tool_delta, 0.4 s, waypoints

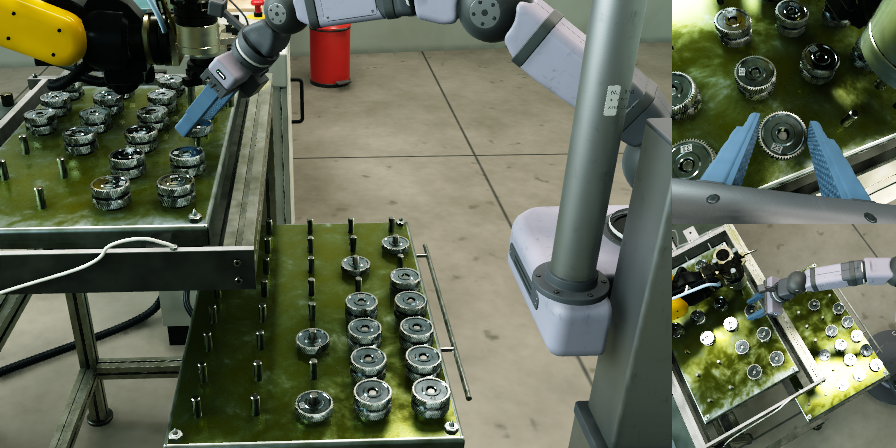R -236 453 1205, -61 74 28, 42 0 91, 54. Camera 1452, 0 47 88, 100 0 0

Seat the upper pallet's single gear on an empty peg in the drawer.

R482522455504500496490
